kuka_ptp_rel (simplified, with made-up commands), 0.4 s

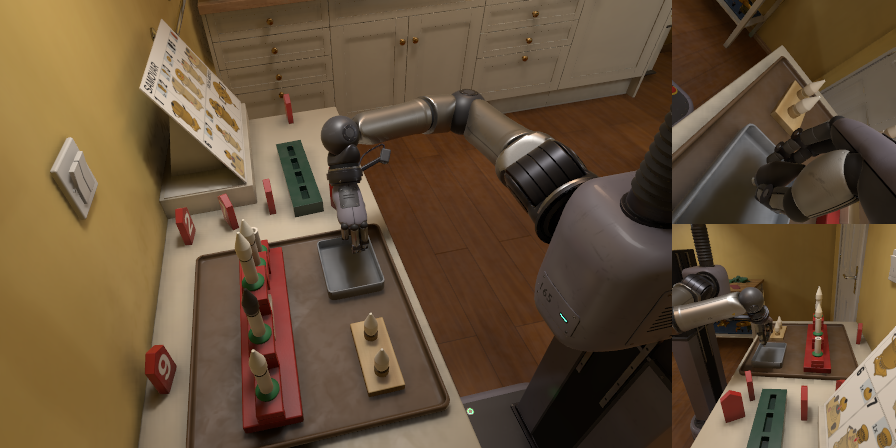R joints 145 97 42 117 -60 -81 -63, 352 -260 83, 0 0 -100, 8 100 0, 16, tips 13 24 104, 20 53 105, 5 52 105, -8 36 47. Torso joints 690. Base. Camera 471 297 666, -10 -72 -68, -98 20 -6

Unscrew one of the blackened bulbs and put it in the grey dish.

PTP_REL {A1 -0.10, A2 0.41, A3 0.04, A4 0.26, A5 -0.28, A6 -0.08, A7 0.02}
GRIP(1.2)
